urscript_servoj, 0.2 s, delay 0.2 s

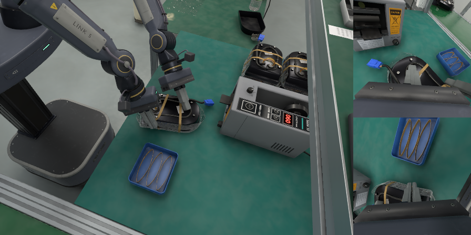R joints -27 71 -17 79 -52 23 -47, 627 -47 44, 46 -11 -88, -83 -40 -38, 2. L joints 16 74 27 71 -25 3 -24, 708 53 58, 60 -50 -63, -50 -84 20, 0. Torso joints 527. Camera 778 -366 599, -13 55 -82, 94 33 7
servoj([-0.4763, 1.2324, -0.2985, 1.3701, -0.9059, 0.3985, -0.8118]) # right
rq_move(251) # right
servoj([0.2805, 1.2987, 0.4680, 1.2354, -0.4406, 0.0542, -0.4170]) # left
rq_move(255) # left
set_torso([0.527])

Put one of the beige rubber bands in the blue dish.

servoj([-0.3553, 1.1830, -0.1087, 1.3312, -0.8742, 0.6578, -1.2245]) # right
rq_move(255) # right
servoj([0.2734, 1.3080, 0.4426, 1.2227, -0.4340, 0.0620, -0.4065]) # left
